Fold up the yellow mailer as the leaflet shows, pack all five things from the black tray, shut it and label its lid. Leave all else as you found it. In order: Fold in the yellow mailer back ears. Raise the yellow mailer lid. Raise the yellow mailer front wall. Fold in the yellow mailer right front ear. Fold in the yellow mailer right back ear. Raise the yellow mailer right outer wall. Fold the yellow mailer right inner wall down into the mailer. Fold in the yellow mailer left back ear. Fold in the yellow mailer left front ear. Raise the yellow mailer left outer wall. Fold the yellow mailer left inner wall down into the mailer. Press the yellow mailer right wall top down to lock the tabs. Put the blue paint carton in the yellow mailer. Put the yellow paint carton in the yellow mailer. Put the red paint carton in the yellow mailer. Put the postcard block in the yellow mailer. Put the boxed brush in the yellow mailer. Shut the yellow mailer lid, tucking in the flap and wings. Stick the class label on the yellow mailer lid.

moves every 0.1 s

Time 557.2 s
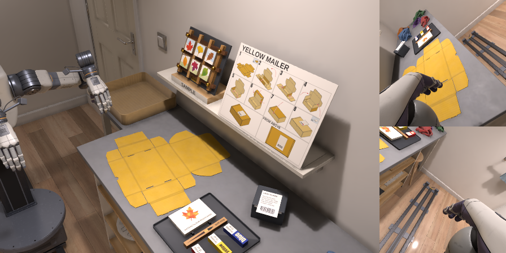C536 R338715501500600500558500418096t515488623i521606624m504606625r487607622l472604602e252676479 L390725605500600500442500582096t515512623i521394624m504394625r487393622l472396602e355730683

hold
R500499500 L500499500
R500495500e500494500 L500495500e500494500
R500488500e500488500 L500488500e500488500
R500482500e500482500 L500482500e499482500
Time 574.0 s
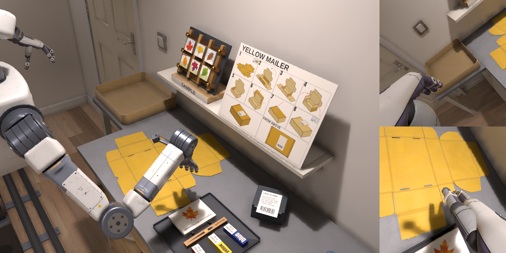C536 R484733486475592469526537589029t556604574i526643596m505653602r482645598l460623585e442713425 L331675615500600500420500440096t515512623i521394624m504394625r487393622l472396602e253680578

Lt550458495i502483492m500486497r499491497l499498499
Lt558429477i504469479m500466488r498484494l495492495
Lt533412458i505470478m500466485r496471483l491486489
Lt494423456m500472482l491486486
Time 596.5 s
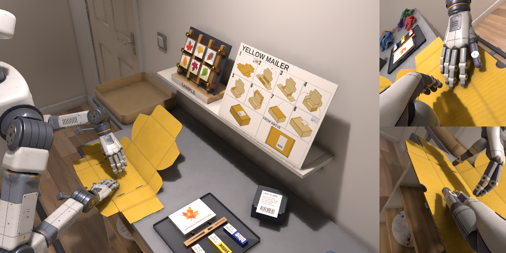C536 R406779503505598520518480596029t556604574i527643597m497653601r482645598l460623585e374718395 L412761541500600500444500583096t515512623i521395624m504393625r487393621l472395602e322727570

R495508495m511477520 L500498500
R495501495m511476520e499494505 L500491500e500491500
R495491495m511476520e499485505 L500482501e500482501
R496482496m512478518e500479504 L500474501e501476501
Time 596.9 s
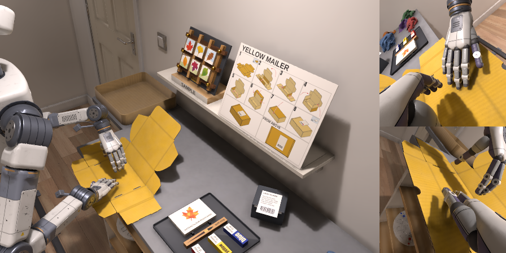C536 R406776502504598518518482597024t556604574i527643598m506644611r482644598l460623585e374714395 L412756541500600500444500583096t515512623i521395624m504393625r487393621l472395602e322724570

R497479497i499501499m508480514r500501500e501479503 L500473500e501476501
R498478498e501479503 L500474500e501477501
R500479499m503496502e501479502 L500478500e500477500
R500484500m494516489e501480503 L500485500e499478498
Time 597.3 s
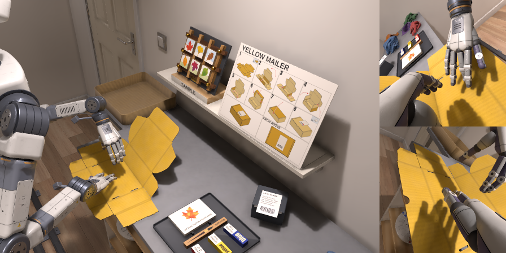C536 R405767501503599514517486597017t556604574i526644597m513629621r482645597l460623585e374706396 L412746541500600500444500583096t515512623i521395624m504393625r487393621l472395602e322715570

R500492500m492519486e501487502 L500493500e499486498
Rm492516487
Rm497510491
Rm499507493
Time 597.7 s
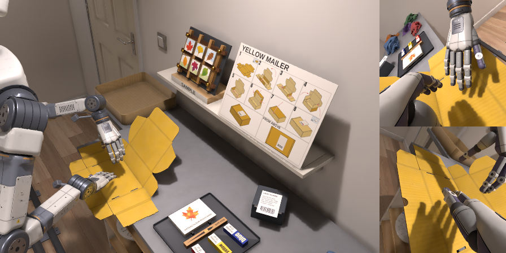C536 R405766501503599514517486598028t556604574i526644597m505651605r482645598l460623585e374703396 L412745541500600500444500583096t515512623i521395624m504393625r487393621l472395602e322711570

hold
hold
R490500491499501501500 L500510500500501500500
R476501478498501503500 L500525500
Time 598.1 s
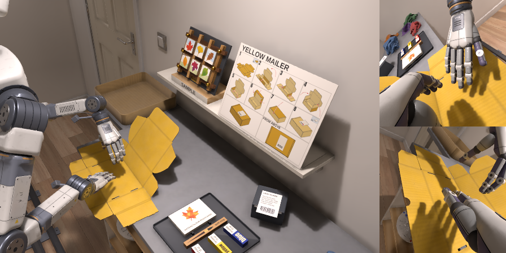C536 R403766499502599513518487598029t556604574i526644597m505653602r482645598l460623585e373702396 L412748542500600500445500583096t515512623i521395624m504393625r487393621l472395602e321711570

R464503468498502504500 L500537500499502500500
R460504465499502504500 L500540500500503500500
R458505467499502504500 L501537500
R457506469500501504500 L501531500500502500500
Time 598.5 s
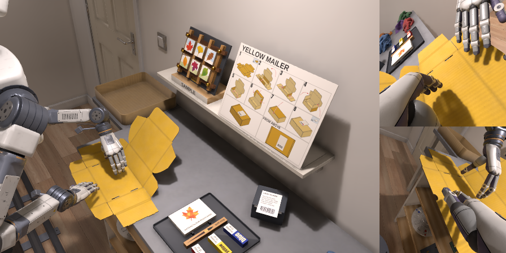C536 R387768486497599511521489597029t556604574i526644597m505653602r482645598l460623585e363691386 L412763541500600500447500585096t515512623i521395624m504393625r487393621l472395602e321712567

R457507471501501504500 L500525500
R457507471501501504500 L500520500
R466505478500501504500 L500515500
R482503489
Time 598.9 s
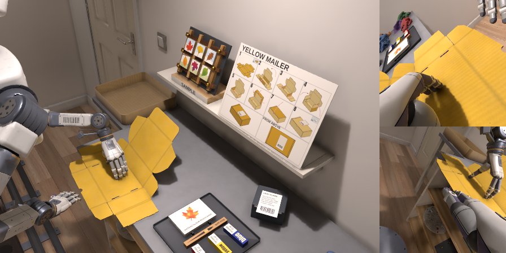C536 R371770476492599513522489597029t556604574i526644597m505653602r482645598l460623585e357680380 L412768541502600498448502585096t515512623i521395624m505394624r487393621l472395602e322713566

hold
hold
Lm499498502
hold
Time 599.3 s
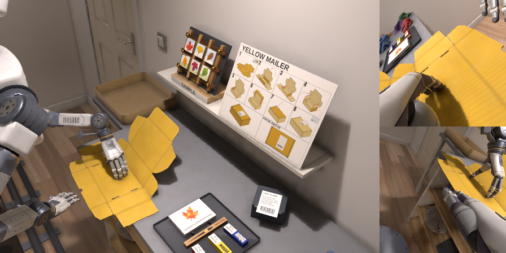C536 R371770476492599512522490597029t556604574i526644597m505653602r482645598l460623585e356680380 L412768541502600498448503585096t516513623i521395624m505395625r487393621l472395602e322713566

hold
hold
R502500501
Lm498497501
hold
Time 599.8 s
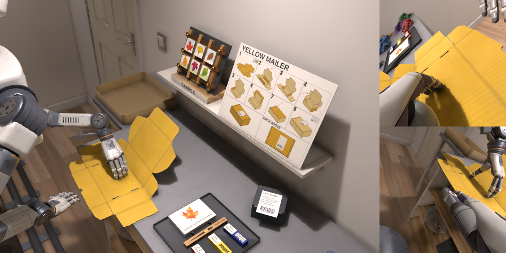C536 R371770476492599512522490597029t556604574i526644597m505653602r482645598l460623585e357680380 L412768541502600498448503585096t515513623i521395624m505395625r487393621l472395602e321713566

Lt499498500
Lm498496501
hold
hold
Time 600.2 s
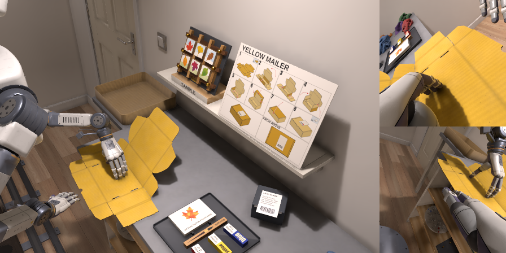C536 R371770476492599512522490597029t556604574i526644597m505653602r482645598l460623585e357680380 L412768541502600498448503585096t515512622i521395624m505394626r487393621l472395602e321713566

Lm497496501
R501503500
R499515500502501502500 Lm497496500
R496529501504503504500 Lt500498501
R499535505504507505500 L500509500
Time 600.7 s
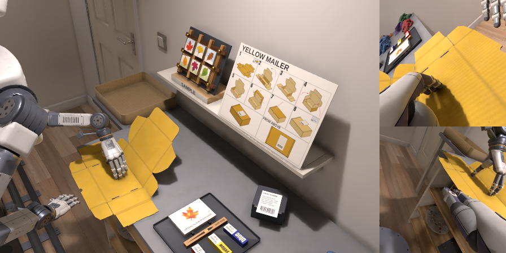C536 R370776477490598515524488596029t556604574i526644597m505653602r482645598l460623585e359683381 L412768541502600497448503585096t515512623i521395624m504394626r487393621l472395602e321713566

R504531511503509504500 Lt501497501
R513520519502509502500
R519508523500508501500 Lt501496501
R518492517497505500500
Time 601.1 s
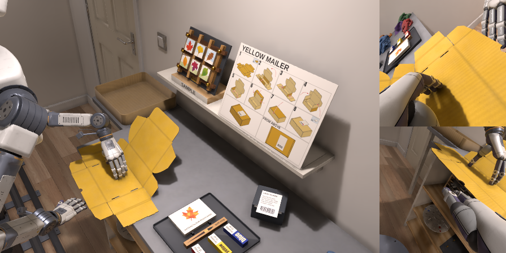C536 R373784483488597519536486592029t556604574i526644597m505653602r482645598l460623585e358690388 L412768542502600498448503585096t515512623i521395624m504394625r487393621l472395602e321713566

R512478508495501500500 Lm497496500
R507469502493498500500 Lt501496500
R507467502492497500500e476488505
R509466506490498498500l499503498e474492511 Lm500498501
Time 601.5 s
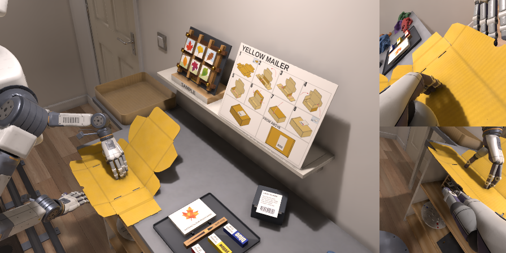C536 R377775484487599510536495593029t556604574i526644597m505653602r482644599l461620587e350687391 L413768542502600499448502585096t515510623i521395624m500391625r487393621l472395602e322713566

R510465511490499497500r501498502l499503497e480498513 Lt500497501m501499501
R512466516489502496500r500501498l499504496e485505517 Lt500497501
R513469519489505496500l500504495e488510522 Lm502501501
R515472523490508496500l500505494e489514528
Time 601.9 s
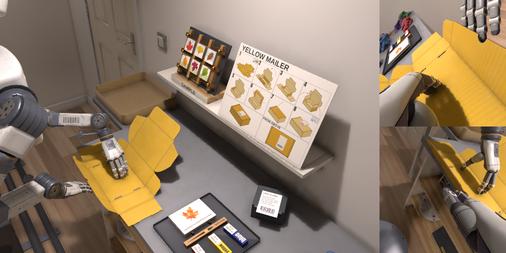C536 R380763488490599495538508592029t556604574i526644597m505653602r483644599l460621588e343689397 L413768542502600499447502585096t515510623i521395624m500391625r487393621l472395602e322713566

R517476525491509496500l500505494e495520531 Lm503501501
R522486525495507497500e515528523 Lm504502501
R527495523l500502498e536532512
R527502518r499505495l500498502e544529504 Lm504503502
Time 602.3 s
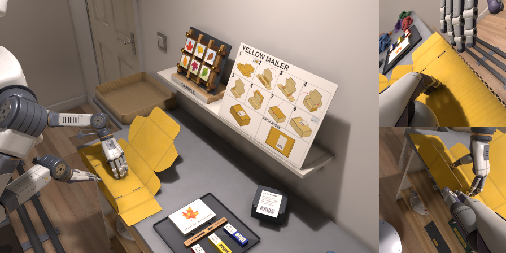C536 R387757497492599488547515587029t556604574i526644597m505652604r483641601l460625582e348698406 L413768542502600499447502585096t515510623i521395624m501391625r487393621l472395602e322713566

R522505513m499502497r499505494e539521502 Lm505504502
R517507510m498503497r498506493l500498502e531515502 Lm505504502
R511507507500500499500m498503496r498505494e524510500 Lm505505502
R497501496e513500490
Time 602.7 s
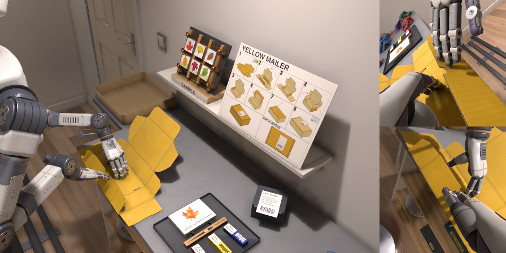C536 R394759501493599488547514587029t556604574i526644597m506651604r482647595l460623585e360705407 L413768542502600499447502585096t516510623i521395624m503391625r487393621l472395602e322713566

R482495485m497504495r500499502e499488479 Lm505506502
R473495475499500501500m497502498e495480471
R473500471m500500501r500498503e493476470 Lm504507501
R479507467498500501500e496475470
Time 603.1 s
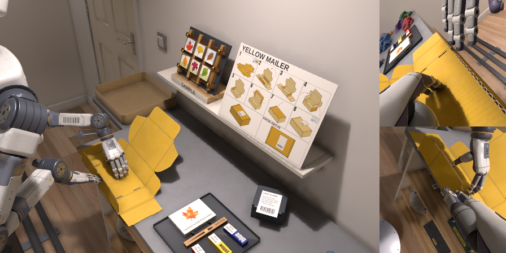C536 R385758492493599488547514587030t556604574i526644597m503655600r482646596l460623585e360698397 L413768542502600499447502585096t516510623i521395624m505391625r487393621l472395602e322713566

R488511465m501499502r500498502 Lm503507501
R498512463r500500499 Lm502507502
R507511463501500500500m500499500r500500499
R515509462502500499500r500500499 Lm500507502
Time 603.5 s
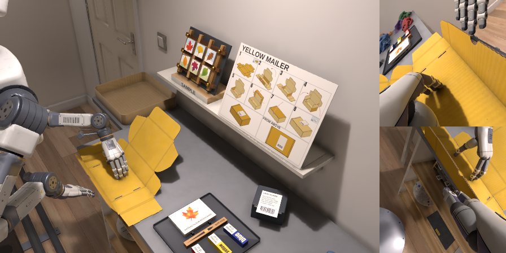C536 R383762478493599487547515587030t556604574i526644597m504653602r482645597l460623585e361688385 L413768541502600499447502585096t515510623i521395624m506393625r487393621l472395602e322713566

R520507461503500498500r500499501
R521506461504500498500m500499500 Lm500507502
R520506464504500498500m500499500 Lt500496501m500507502
R513504477m500503496 Lm499507502
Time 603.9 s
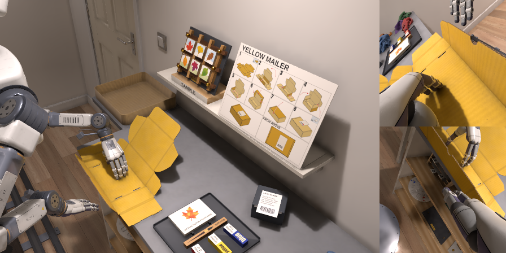C536 R390765463495600492547509588027t556604574i526644597m504648608r482644597l460623585e369676373 L413768541502600498447502585096t515511623i521395624m506393625r487393621l472395602e322713566

hold
R502501499
Lm499506503
hold
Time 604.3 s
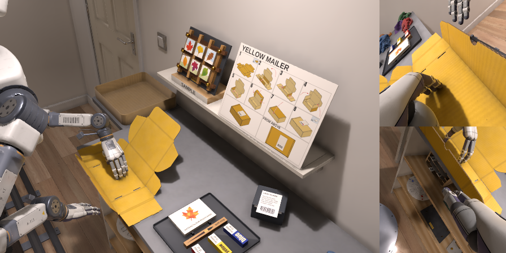C536 R392765460496600493547508588028t556604574i526644597m504650607r482644597l460623585e370674372 L413768541502600498448503585096t515511623i521395624m505393625r487393621l472395602e322713566

R501500501
Lt501497501
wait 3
Lm499506501
hold
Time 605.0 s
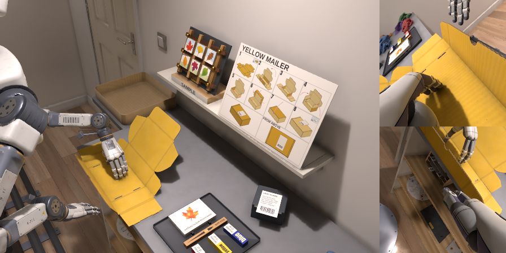C536 R392765460496600493547508588028t556604574i526644597m504650607r482644597l460623585e370674372 L413768541502600498448503585096t515510623i521395624m504394626r487393621l472395602e322713566

Lt502498500
hold
hold
R515501503500498500500 Lt502497501m499506502
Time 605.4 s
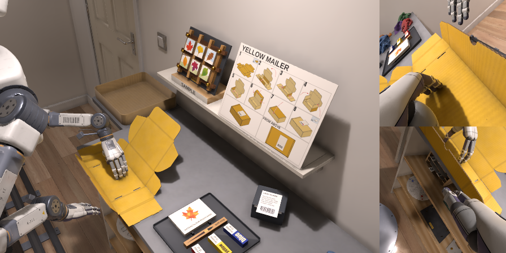C536 R392765460496600493547509588028t556604574i526644597m504650607r482644597l460623585e370674372 L413768541502600498448503585096t515511622i521395624m504394625r487393621l472395602e322713566

R530500506499496501500
R539496508496496502500 Lm499506502
R539491508492496504500 Lt503497501
R537487508489496505500
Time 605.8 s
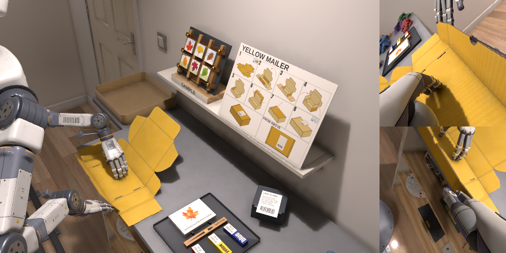C536 R406763463493599485542516589028t556604574i526644597m504650607r483644598l460623585e389678372 L413768541502600498448503585096t515511623i521395624m504394625r487393621l472395602e322713566

R535484510487496506500
R530482513485494506500r499500500
R523481518485491506500
R517481524486489505500 Lt503497501
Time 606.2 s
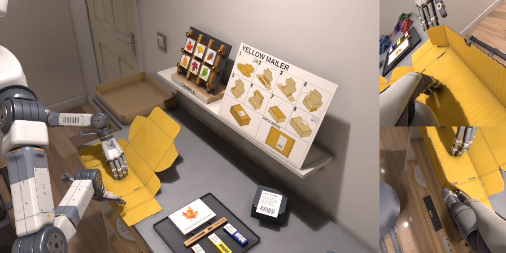C536 R417756467488593465531537588027t556604574i526642599m504650607r482644598l460623585e408685380 L413768541502600498448503585096t515511623i521395624m504394625r487393621l472395602e322713566

R511482529488489505500r500501499
R499485532491496504500i501502497
R487490533494504502500i502503497
R476496530497511501500i502503496
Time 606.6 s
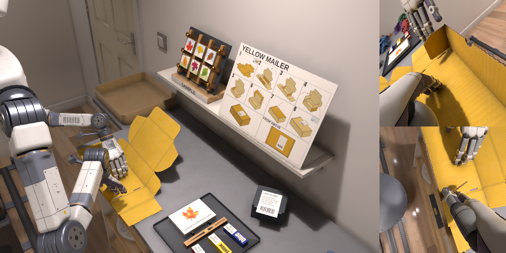C536 R415750478485588454527548583028t556604574i526643597m504650607r482644598l460623585e414699396 L413768541502600498448503586096t515511623i521395624m504394625r487393621l472395602e322713566

R470501525498515501500 Lt503497500
R468504521499516501500i502502497 Lt503498500
R473504518499514501500 Lt503497500
R496501503500502500500i502501500 Lt503497501m498505502
